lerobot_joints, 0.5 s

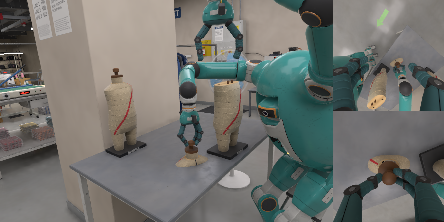R joints 116 45 -86 100 93 -79 -119, 480 -31 814, 0 0 -100, -94 -33 0, 23, tips 0 -21 145, 12 19 146, -12 21 146. L joints 154 74 -81 92 -53 115 45, 428 204 1185, 0 0 -100, 97 -25 0, 89, tips 0 54 146, 12 -52 147, -12 -53 147. Torso joints 379. Base. Camera 658 878 1195, -9 -97 -24, -99 11 -7
{"right_j1.pos": 116.0, "right_j2.pos": 44.9, "right_j3.pos": -86.2, "right_j4.pos": 100.3, "right_j5.pos": 93.5, "right_j6.pos": -78.6, "right_j7.pos": -119.2, "right_grip.pos": 19, "right_thumb_x.pos": 0.0, "right_thumb_y.pos": -20.7, "right_thumb_z.pos": 145.0, "right_index_x.pos": 11.5, "right_index_y.pos": 18.7, "right_index_z.pos": 146.2, "right_middle_x.pos": -11.5, "right_middle_y.pos": 20.8, "right_middle_z.pos": 146.3, "left_j1.pos": 153.6, "left_j2.pos": 73.6, "left_j3.pos": -81.1, "left_j4.pos": 91.8, "left_j5.pos": -53.1, "left_j6.pos": 114.8, "left_j7.pos": 45.0, "left_grip.pos": 71, "left_thumb_x.pos": 0.0, "left_thumb_y.pos": 53.9, "left_thumb_z.pos": 145.7, "left_index_x.pos": 11.5, "left_index_y.pos": -52.3, "left_index_z.pos": 146.7, "left_middle_x.pos": -11.5, "left_middle_y.pos": -52.6, "left_middle_z.pos": 146.6, "t1.pos": 378.5, "forward.pos": 0.0, "left.pos": 0.0, "turn_left.pos": 0.0}

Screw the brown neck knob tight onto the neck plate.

{"right_j1.pos": 117.1, "right_j2.pos": 45.3, "right_j3.pos": -88.5, "right_j4.pos": 100.8, "right_j5.pos": 94.1, "right_j6.pos": -76.6, "right_j7.pos": -54.6, "right_grip.pos": 7, "right_thumb_x.pos": 0.0, "right_thumb_y.pos": -5.5, "right_thumb_z.pos": 139.4, "right_index_x.pos": 11.5, "right_index_y.pos": 7.3, "right_index_z.pos": 142.6, "right_middle_x.pos": -11.5, "right_middle_y.pos": 8.3, "right_middle_z.pos": 142.7, "left_j1.pos": 153.6, "left_j2.pos": 73.6, "left_j3.pos": -81.1, "left_j4.pos": 91.7, "left_j5.pos": -53.2, "left_j6.pos": 114.7, "left_j7.pos": 44.9, "left_grip.pos": 71, "left_thumb_x.pos": 0.0, "left_thumb_y.pos": 54.9, "left_thumb_z.pos": 145.6, "left_index_x.pos": 11.5, "left_index_y.pos": -52.7, "left_index_z.pos": 146.7, "left_middle_x.pos": -11.5, "left_middle_y.pos": -53.0, "left_middle_z.pos": 146.5, "t1.pos": 378.7, "forward.pos": -0.1, "left.pos": 0.1, "turn_left.pos": 0.0}
